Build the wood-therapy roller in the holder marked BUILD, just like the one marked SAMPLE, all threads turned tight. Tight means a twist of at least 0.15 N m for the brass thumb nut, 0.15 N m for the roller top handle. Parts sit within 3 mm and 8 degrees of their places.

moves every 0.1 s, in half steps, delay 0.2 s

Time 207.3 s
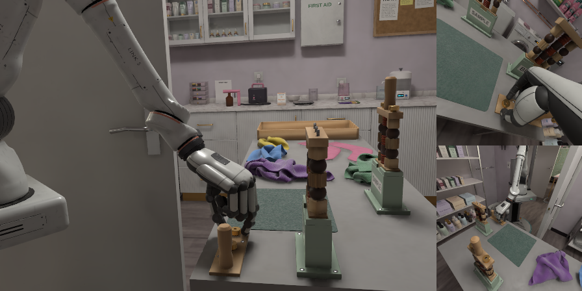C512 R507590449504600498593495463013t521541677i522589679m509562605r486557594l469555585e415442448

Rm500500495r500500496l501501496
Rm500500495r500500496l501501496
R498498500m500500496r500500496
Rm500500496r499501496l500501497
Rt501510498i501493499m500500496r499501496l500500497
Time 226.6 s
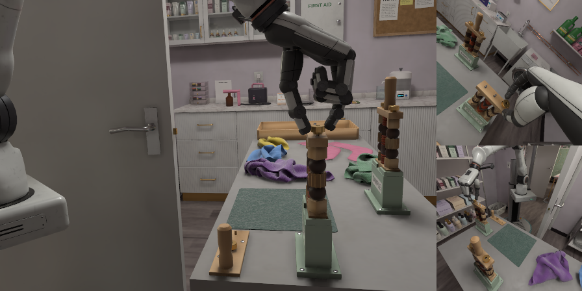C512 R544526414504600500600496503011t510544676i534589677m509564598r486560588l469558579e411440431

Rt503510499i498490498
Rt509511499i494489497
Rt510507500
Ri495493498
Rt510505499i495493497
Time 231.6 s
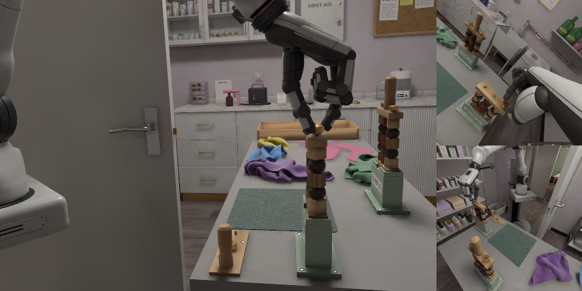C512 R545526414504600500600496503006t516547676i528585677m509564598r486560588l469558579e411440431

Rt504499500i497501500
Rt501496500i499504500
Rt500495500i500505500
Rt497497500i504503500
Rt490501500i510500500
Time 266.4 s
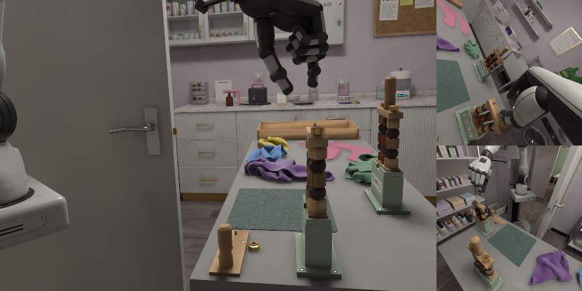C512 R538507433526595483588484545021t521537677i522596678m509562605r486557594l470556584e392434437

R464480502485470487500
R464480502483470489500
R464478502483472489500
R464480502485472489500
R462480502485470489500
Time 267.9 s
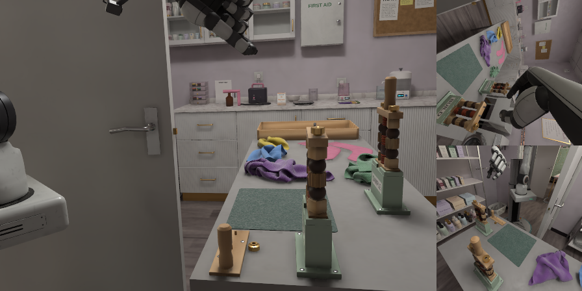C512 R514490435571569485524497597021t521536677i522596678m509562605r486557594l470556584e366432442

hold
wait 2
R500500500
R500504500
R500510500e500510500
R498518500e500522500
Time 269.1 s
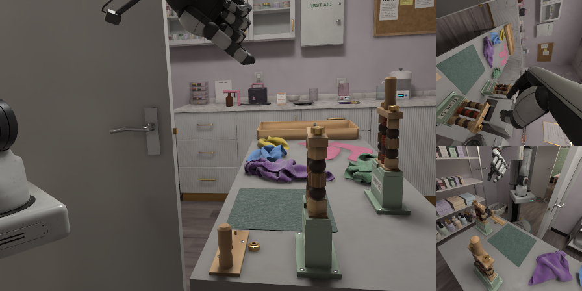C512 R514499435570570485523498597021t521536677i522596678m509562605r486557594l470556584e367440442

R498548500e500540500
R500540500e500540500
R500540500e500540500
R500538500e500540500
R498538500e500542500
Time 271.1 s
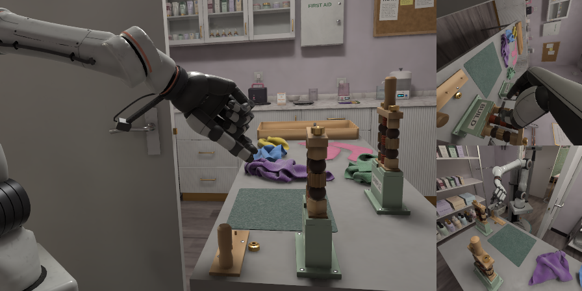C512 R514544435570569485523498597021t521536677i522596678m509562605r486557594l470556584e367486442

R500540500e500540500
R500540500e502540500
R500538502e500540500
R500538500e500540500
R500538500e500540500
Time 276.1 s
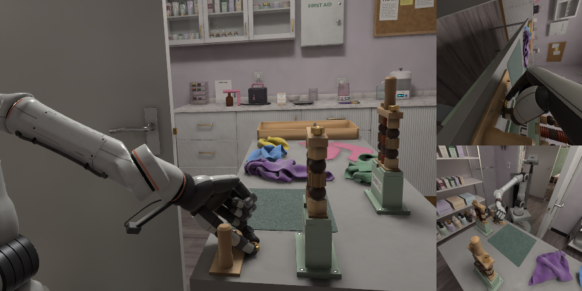C512 R514593435570569486523497597010t521544677i522588678m509562605r486557593l470556584e371516441

Rm500500495r500500496l501501496
Rt501504499i500498499m500500495r500500496l501501496
Rm500500496r500500496
Rm500500496r500501497l500501497
hold
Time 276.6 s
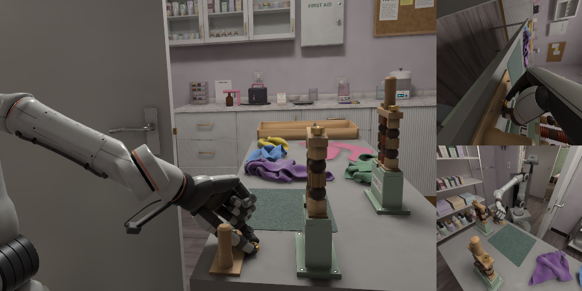C512 R514593435570569486523497597008t521545676i522587678m509562597r486557587l470557578e371516441

Rt500503499r499502498
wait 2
R500496500
R500494500
R498490500
R498488500
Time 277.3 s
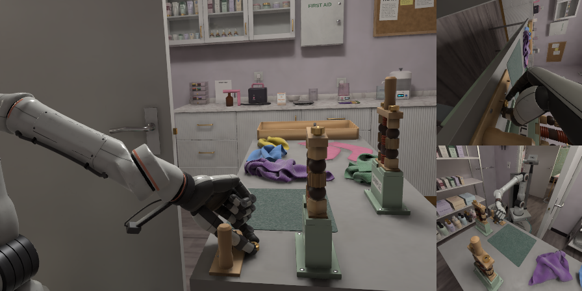C512 R514592435570569486523497597008t521545676i522587677m509562595r486559584l470558576e371516441

R500486500
R500490500
hold
hold
R500496502502502502500
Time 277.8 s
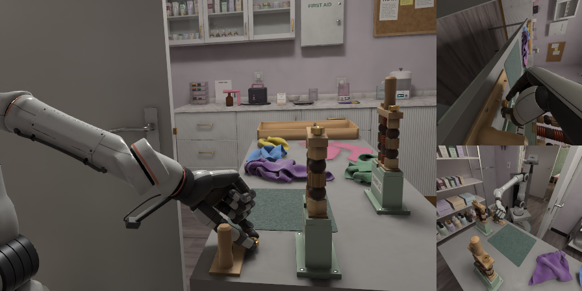C512 R513590435570570486523497597008t521545676i522587677m509562595r486559584l470558576e370516441

R503486510509508510500
R505478518517514517500
R507480524521516523500i500496499
R510488528521516523500
R510494530521516523500i500497500
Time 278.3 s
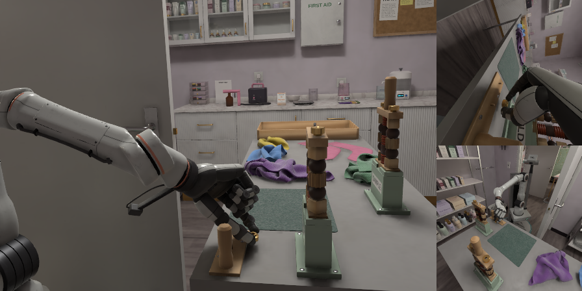C512 R514587438561579488532489594008t521545676i522587677m509562595r486559584l470558576e371516441

R510494530521516523500t501505499i501496499m500501499
R510496528523516523500i501495499m500501498r500501498l500500499
R510496530523518521500t501506499i501493498m500501497r500501497l500501498
R510496528521518521500t501507498m500501496r500501497l500501497
R510496528521516523500t500506499r500501497l500501498
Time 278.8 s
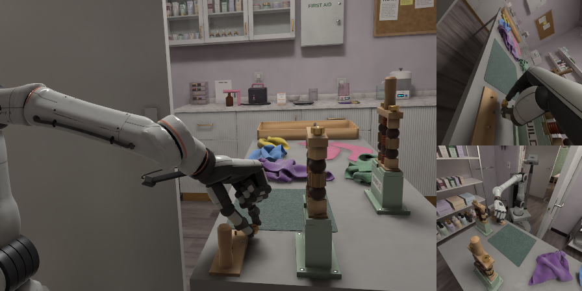C512 R516587447540591498550480584008t521545676i522586678m509563593r486559583l469558575e378516439

R510498528521516523500t500507498r500502498
R510498528523516521500t500508498i501492498m500500499l500501499
R510498528523516521500t501509498m500500499
R510498528523516523500
R510498528521516521500i501491498r499500499
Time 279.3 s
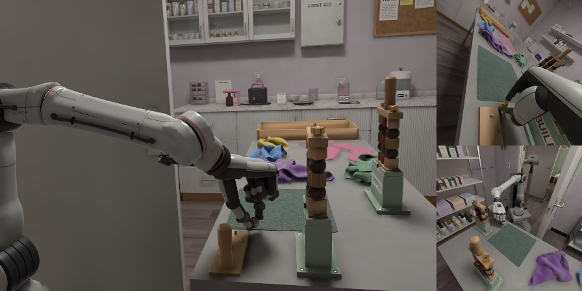C512 R518587455520597514567476570008t521546676i522586678m509564590r486561580l468560573e386516438

R510500528521518521500
R507500526521518521500
R507500526521516523500t500510498i501490497
R509500526521516523500
R508500528521516523500
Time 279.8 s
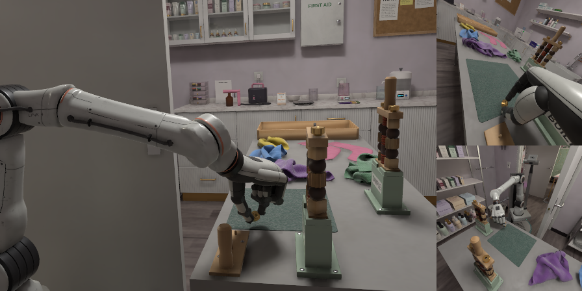C512 R520587464503595532582479553008t521546676i522586678m509564589r485561579l468560572e393518437

R508500528523518521500
R507502526523518521500
R507502526521518523500
R506502528521516523500
R506504528519514519500
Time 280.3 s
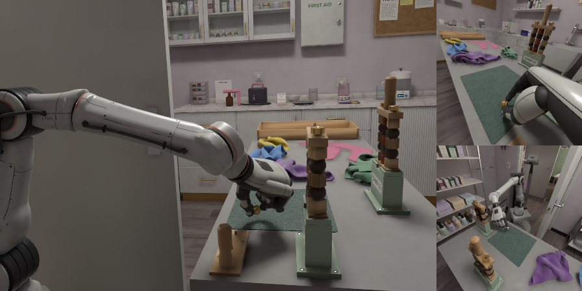C512 R522587472490585552593489535007t521546677i522586678m509564589r485561579l468560572e399519436

R505506526515512515500
R503512518508508508500t501507498i501493498
R500516508t501504499i501496499m500500501r500500501l501499501
R498510502m500499503r500499503l501499502
R498504500m500499504l502498503
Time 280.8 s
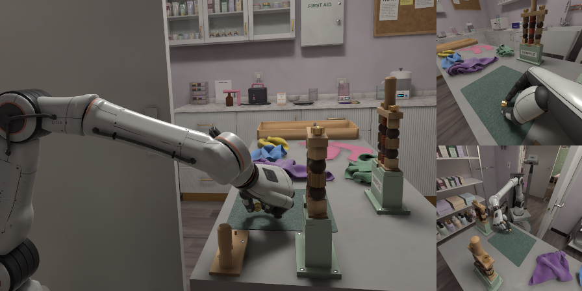C512 R523589478485577563596497526008t521546677i522586678m509564589r485561580l468560572e402520437

R498500500500500500500m500499504r500499503
hold
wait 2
R498500500
R498502500
R498504500
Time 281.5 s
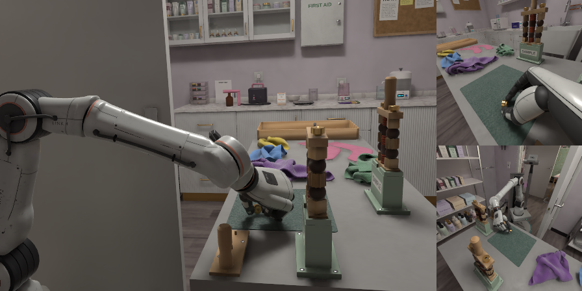C512 R523590478485577563596497526007t521546677i522587678m509562594r486559583l470557576e402520437

R500504498
R500504498
R498504500
R498498500
hold
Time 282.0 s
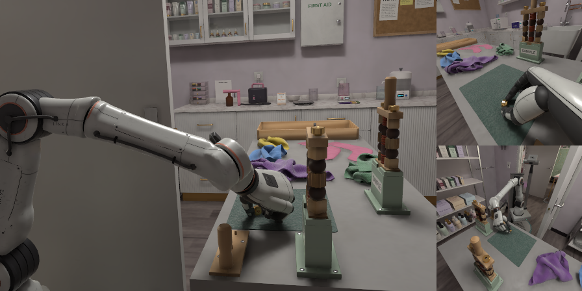C512 R523592478485576563596497526008t522546677i522587678m509562594r486559583l470557576e403520437

hold
hold
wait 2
Rt500503499i500497499l500500501
Rt500501500i500499500l500500501
Rt500499500i500501500l500500499
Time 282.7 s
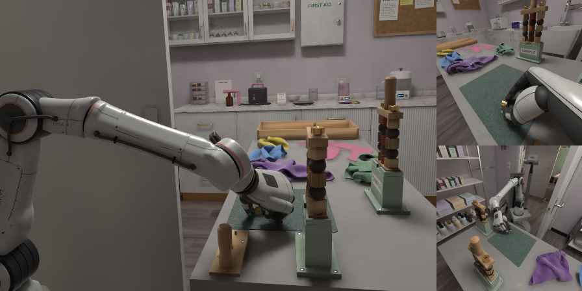C512 R523592478485577563596497526007t522546677i522587678m509562594r486559583l470557576e403520437

Rt500498500i500502500l501500499
Rt500498500i500502500
Rt500497500i500503500
Rt500493500i499507500m500500503r500499503l500500502
Rt500492500i499508500m500498505r500497504l501499505
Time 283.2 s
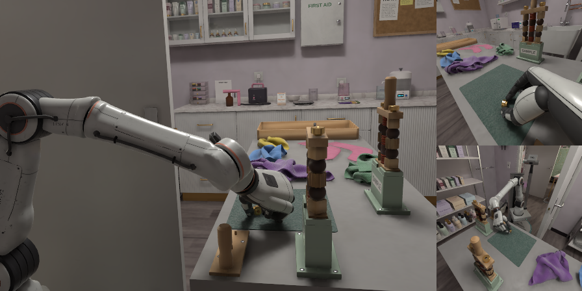C512 R523592478485577563596497526011t522544677i522589678m509562594r486559584l469557575e403520437

Rm500498506r500497505l501499505
Rm500498505r500498505l501499506
Rt500498500m499500503r500500503l501499504
Rm499500503r500500503l500500503
Rr500501502l500500502
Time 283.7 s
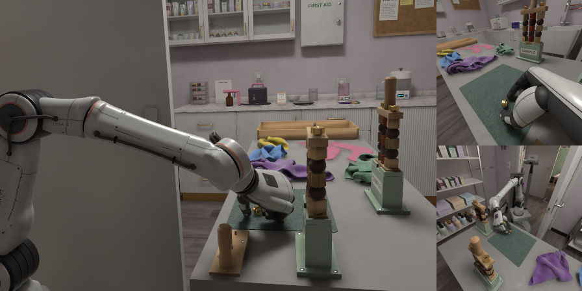C512 R523592478485577563596497526022t522536677i522598679m509560601r486556590l470556582e403520437

Rm500501503r500501502
R498498500t499499500r500501502
R498496500r500500501
R498494500m500501501
Rt500501500
R498496500
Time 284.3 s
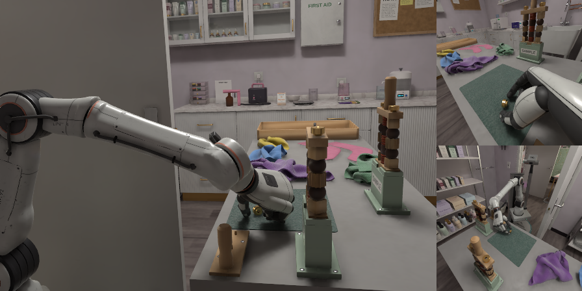C512 R523591478485577563596497526024t521535677i522598679m509561605r486557594l469556585e402520437

hold
hold
hold
R498496502492500498500
R498494506482500495500
R497492510473500491500
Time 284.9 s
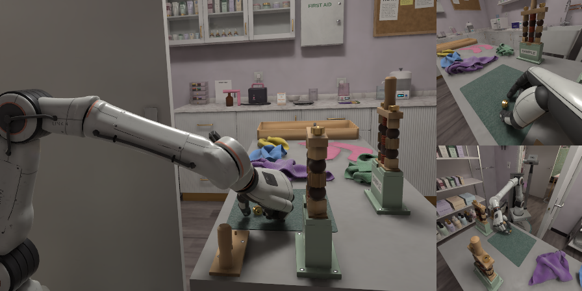C512 R523591478486578561596497526023t521536677i522598679m509561605r486557594l469556585e402520437

R495492510469500492500
R495490510467500490500
R495492510465500490500
R495492512465500490500
R497494512465500490500
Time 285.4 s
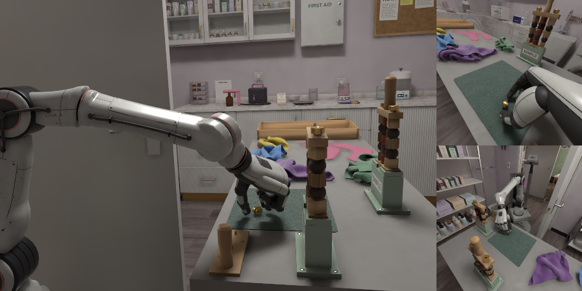C512 R523590479492593537596498527023t521536677i522598679m509561605r486557594l469556585e395518440

R497494512467500490500
R497494512467500490500
R495494512465500490500
R495496512465500490500
R495498510467500490500
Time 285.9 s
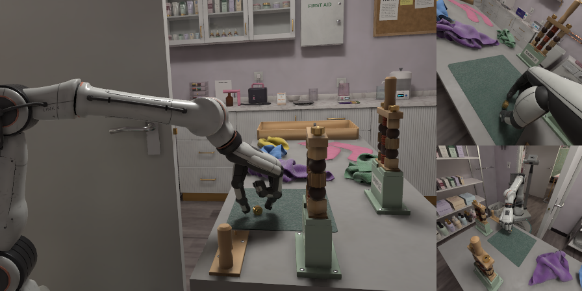C512 R522589481501600506596498527023t521536677i522598679m509561605r486557594l469556585e391517443

R497500510467500490500
R497502510465500490500
R497502510465500490500
R496502508465500490500
R496504506465500490500
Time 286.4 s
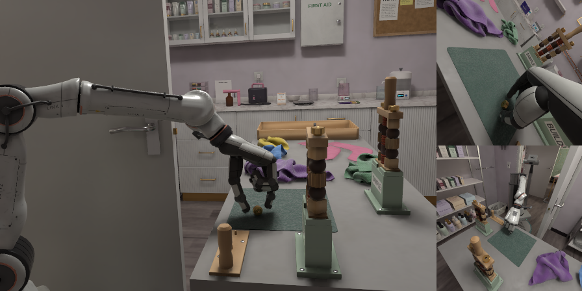C512 R522589482510596475596497527023t521536677i522598679m509561605r486557594l469556585e390517446

R496506506465500490500
R496506508465500492500
R496506508465500492500
R496506506465500490500
R496506504465500490500
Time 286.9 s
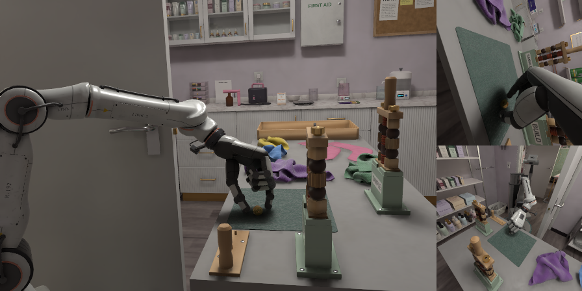C512 R522590483517582446596498527023t521536677i522598679m509561605r486557594l469556585e393518452

R496506504467500492500
R498506504472500494500
R498506502480500495500
R498504502488500497500
R500500500494500498500
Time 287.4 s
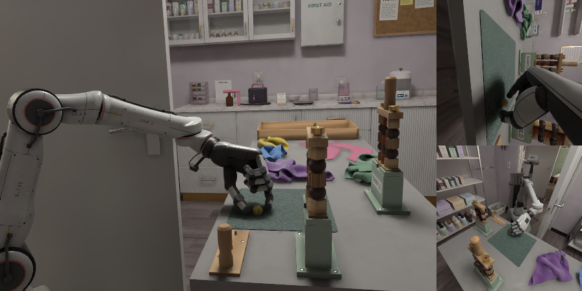C512 R522591483522564426596498527023t521536677i522598679m509561605r486557594l469556585e397521458

hold
R498498498
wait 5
R500498496
hold
hold
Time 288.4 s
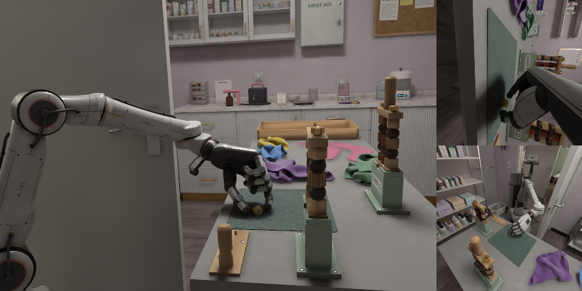C512 R522591483522562425596498527023t521536677i522598679m509561605r486557594l469556585e398521458

hold
R498500500
R498504502
R500506502
R500506500
R500504498
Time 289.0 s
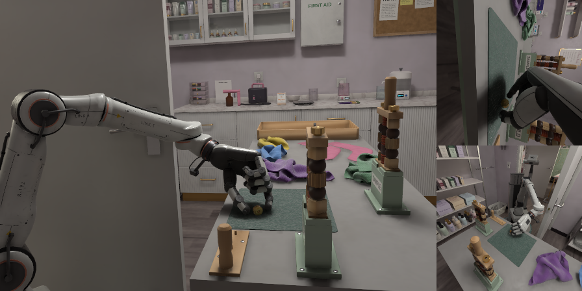C512 R522592484522562424596498527023t521536677i522598679m509561605r486557594l469556585e398521459

R498502498
hold
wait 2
Rt500505500i500493499
Rt500511500i500487500
Rt500512500i501487500
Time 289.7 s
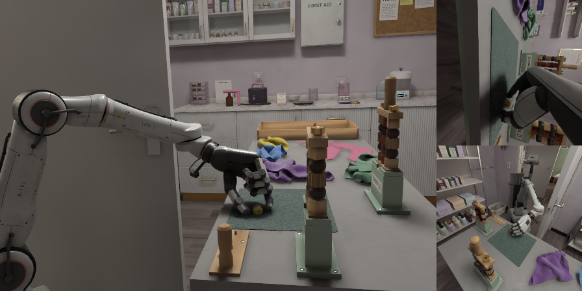C512 R522593483522562425596498527023t521536677i522598679m509561605r486557594l469556585e398521459

Rt500501500i500498500
Rt501504499i501495498m500500499r500500498l501500498
Rt501509497i501491496m500499495r500500496l501500496
Rt501513496i501488496r500500496
Rt501512497i501490497m500500495r500500496l501501496
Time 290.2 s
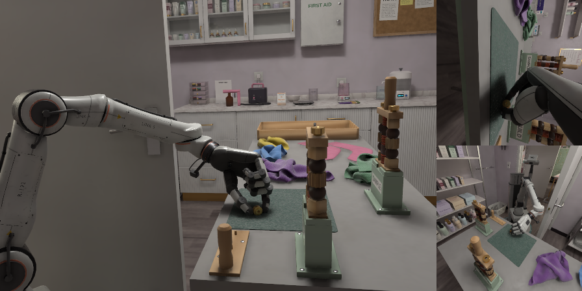C512 R522593483522562425596498527009t521544677i522587678m509562605r486557593l470556584e398521459

Rm500500495r500500496l501501496
Rr500501496
Rm500500496r500501496l500501497
Ri502489497m500500496r500501496l500501497
hold
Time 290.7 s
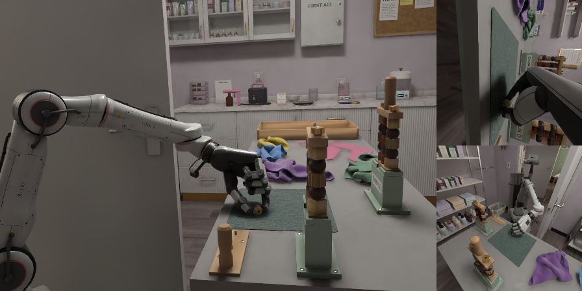C512 R522593483522562425596498527007t522546676i522586677m509561597r486557585l470557577e398521459

Rm500500496r499501497l500501497
hold
R500496500m500501497r499502498l500501498
R500492500
R498488498508502502500m500502498r500502498l500501499
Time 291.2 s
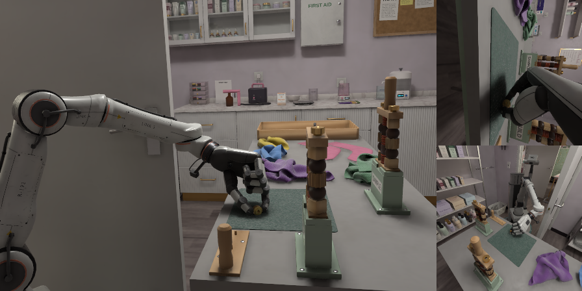C512 R522593484522562425596498527007t522546676i523586678m509562591r486558581l469559574e398521459

R500488494522502505500
R502490492534502506500
R501490490538502506500
R500490492538502506500
R500488492538502508500
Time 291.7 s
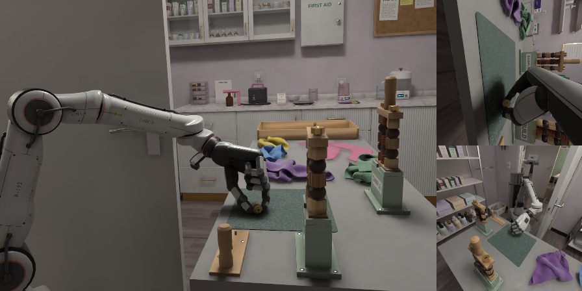C512 R522591483519575437597497525008t522546676i523586678m509564589r486560580l469560572e395519454

R499488490538504508500
R501488490536504508500
R503488490536502508500
R503488490538502506500
R503490488538504506500
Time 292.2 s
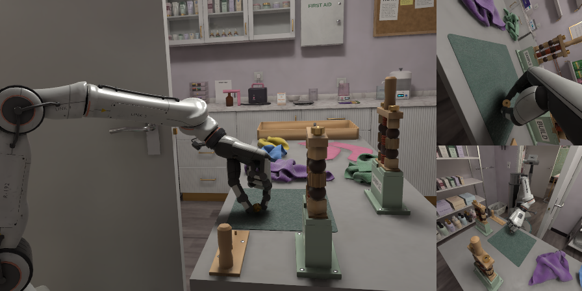C512 R522590483512593466598495521008t522546676i523586678m509564589r486560580l469560572e391518448

R503492488536504508500
R505494488538502508500
R507496486538502506500
R505496486538504506500
R505498488536504508500
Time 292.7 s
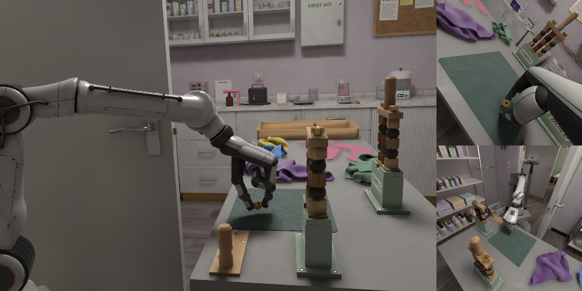C512 R523588482506600500598494517008t522546676i523586678m509564589r486560580l469560572e389517444

R505498488536502508500
R505500488538502508500
R505500488538504508500
R505500490538504508500
R505502490538504508500
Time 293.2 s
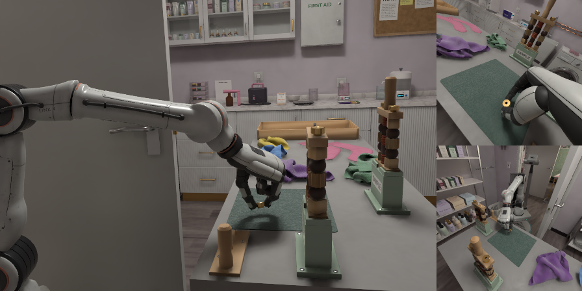C512 R525588481500594534599495513008t522546676i523586678m509564589r486560580l469560572e391517441

R505502490536504508500
R504500492528502504500
R500498496514500501500
hold
hold
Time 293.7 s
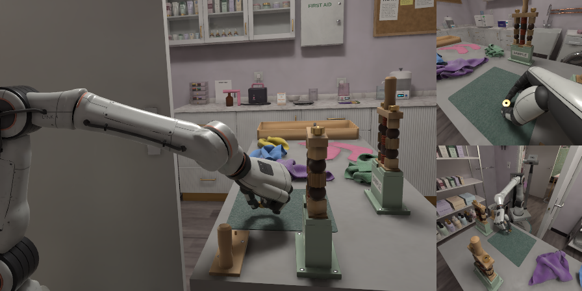C512 R526587479496579561599497510008t521546676i523586678m509564589r486560580l469560572e396518439

hold
hold
hold
R498498502
hold
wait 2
